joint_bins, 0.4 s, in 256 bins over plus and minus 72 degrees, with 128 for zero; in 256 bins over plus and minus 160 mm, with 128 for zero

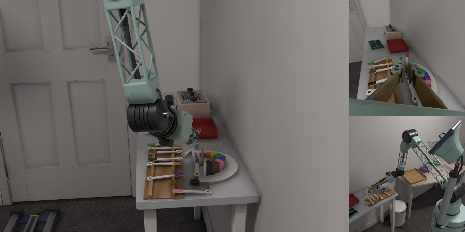R joints 2 58 113 -69 -56 10, 859 231 120, 40 76 -51, 88 -47 0, 10. Torso joints 220. Base. Camera 723 -995 649, 6 93 -35, 100 -8 -2

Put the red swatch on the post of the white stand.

131 135 102 89 121 150 11 128 128 128 128
